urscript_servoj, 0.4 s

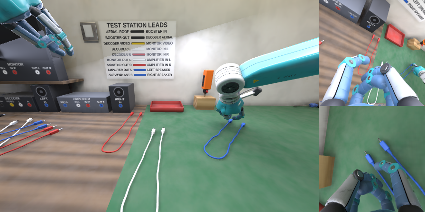R joints 77 46 -88 90 -132 85 115, 580 -299 862, 44 -47 -77, -53 55 -64, 0, tips 0 15 98, 15 0 123, 0 -15 76, -15 0 123. L joints 75 81 -50 130 -104 70 51, 472 244 1099, 62 -22 -75, 70 -26 66, 0, tips 0 -15 99, 15 0 123, 0 16 76, -15 0 123. Torso joints 427. Base. Head 0 20. Camera 170 0 1060, 94 0 -35, 0 -100 0
servoj([1.3463, 0.8098, -1.5375, 1.5707, -2.3046, 1.4784, 2.0016]) # right
rq_move(255) # right
set_thumb([0.000, 0.015, 0.098]) # right
set_index([0.015, 0.000, 0.123]) # right
set_middle([0.000, -0.015, 0.076]) # right
set_ring([-0.015, 0.000, 0.123]) # right
servoj([1.3067, 1.4208, -0.8771, 2.2608, -1.8121, 1.2204, 0.8853]) # left
rq_move(255) # left
set_thumb([0.000, -0.015, 0.099]) # left
set_index([0.015, 0.000, 0.123]) # left
set_middle([0.000, 0.016, 0.076]) # left
set_ring([-0.015, 0.000, 0.123]) # left
set_torso([0.427])
set_base([0.000, 0.000, 0.0000])
set_head([0.0017, 0.3516])

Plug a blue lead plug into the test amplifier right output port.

servoj([1.3316, 0.8019, -1.5397, 1.5045, -2.3104, 1.4362, 1.9702]) # right
set_thumb([0.000, 0.024, 0.085]) # right
set_middle([0.000, -0.017, 0.080]) # right
servoj([1.3072, 1.4193, -0.8777, 2.2597, -1.8127, 1.2212, 0.8853]) # left
set_thumb([0.000, -0.023, 0.085]) # left
set_middle([0.000, 0.017, 0.079]) # left
